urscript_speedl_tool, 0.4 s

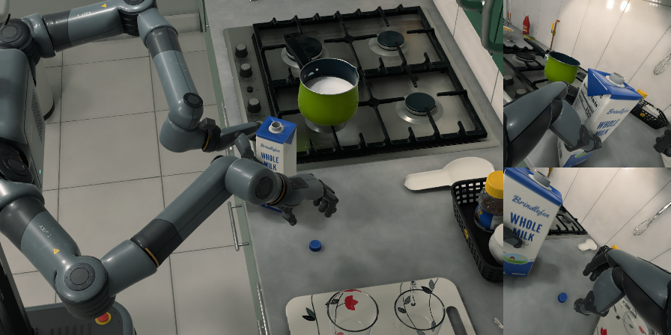R 79 1248 1147, 14 99 9, 85 -16 51, 48, tips 17 14 124, 26 79 125, 6 79 125, -16 80 121. L 17 1252 1311, 74 50 -45, -52 0 -85, 62, tips 16 -7 124, 27 -85 125, 6 -85 125, -16 -84 121. Camera 1379, -2 70 72, 100 3 0

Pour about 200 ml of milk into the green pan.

speedl(in_tool([0.016, 0.031, 0.144, 0.35, 0.00, -0.01]), a=5) # right
rq_move(126) # right
set_thumb([0.000, 0.000, 0.000]) # right
set_index([0.000, 0.000, 0.000]) # right
set_middle([0.000, 0.000, 0.000]) # right
set_ring([0.000, 0.000, 0.000]) # right
speedl(in_tool([0.000, 0.000, 0.000, 0.00, 0.00, 0.00]), a=5) # left
rq_move(130) # left
set_thumb([0.000, 0.000, 0.000]) # left
set_index([0.000, 0.000, 0.000]) # left
set_middle([0.000, 0.000, 0.000]) # left
set_ring([0.000, 0.000, 0.000]) # left
